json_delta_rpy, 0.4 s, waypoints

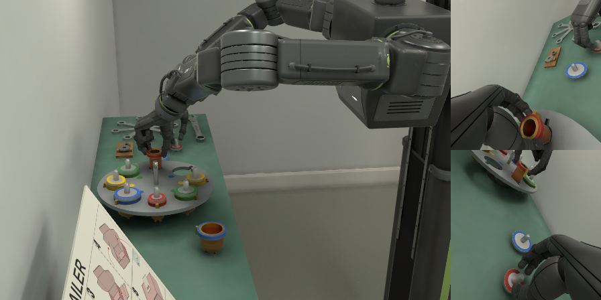R 478 -323 814, 0 0 -100, 76 65 0, 20, tips 13 24 104, 20 57 105, 5 56 105, -8 34 55, -18 33 49. L 536 -84 883, 0 0 -100, -79 62 0, 31, tips 13 -17 104, 20 -61 106, 5 -61 106, -9 -36 47, -18 -35 43. Base. Camera 539 1175 1419, -12 -91 -39, -99 13 1

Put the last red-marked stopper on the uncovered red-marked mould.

{"right": {"position": {"x": -0.2, "y": -0.1, "z": -13.2}, "grip": 0.11, "thumb": {"thumb_x": 0.0, "thumb_y": 4.9, "thumb_z": 0.2}, "index": {"index_x": 0.0, "index_y": -8.4, "index_z": -0.1}, "middle": {"middle_x": 0.0, "middle_y": -6.8, "middle_z": 0.1}, "ring": {"ring_x": 0.0, "ring_y": 0.0, "ring_z": 1.2}, "little": {"little_x": 0.0, "little_y": -0.2, "little_z": 1.2}}, "left": {"position": {"x": -0.5, "y": 0.2, "z": -30.3}, "grip": 0.20, "thumb": {"thumb_x": -0.1, "thumb_y": -8.0, "thumb_z": -1.0}, "index": {"index_x": 0.0, "index_y": 4.0, "index_z": -1.0}, "middle": {"middle_x": 0.0, "middle_y": 4.0, "middle_z": -1.0}, "ring": {"ring_x": -0.3, "ring_y": 0.6, "ring_z": -0.3}, "little": {"little_x": 0.4, "little_y": 0.0, "little_z": -0.1}}}
